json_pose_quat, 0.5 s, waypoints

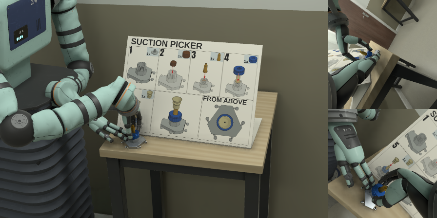R 407 -3 38, 0 0 -100, -7 100 0, 33, tips 12 17 104, 21 62 105, 6 63 105. L 305 6 -15, 11 24 -97, -99 -2 -11, 25, tips 47 -87 63, 22 -121 81, 4 -129 86. Base. Camera 1040 -1273 827, -34 82 -45, 93 36 -5
{"right": {"position": [0.407, -0.003, 0.038], "rotation": [0.002, -0.036, 0.999, 0.002], "gripper": 0.033, "thumb": [0.012, 0.017, 0.104], "index": [0.021, 0.062, 0.105], "middle": [0.006, 0.063, 0.105]}, "left": {"position": [0.305, 0.006, -0.015], "rotation": [0.123, -0.711, 0.691, 0.046], "gripper": 0.025, "thumb": [0.047, -0.087, 0.063], "index": [0.022, -0.121, 0.081], "middle": [0.004, -0.129, 0.086]}, "base": [0.000, 0.000, 0.000]}

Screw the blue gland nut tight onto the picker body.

{"right": {"position": [0.408, -0.003, 0.037], "rotation": [0.001, -0.036, 0.999, 0.002], "gripper": 0.039, "thumb": [0.012, 0.015, 0.104], "index": [0.020, 0.065, 0.105], "middle": [0.006, 0.065, 0.105]}, "left": {"position": [0.302, 0.009, -0.032], "rotation": [0.090, -0.707, 0.696, 0.091], "gripper": 0.010, "index": [0.027, -0.092, 0.101], "middle": [0.007, -0.114, 0.098]}}
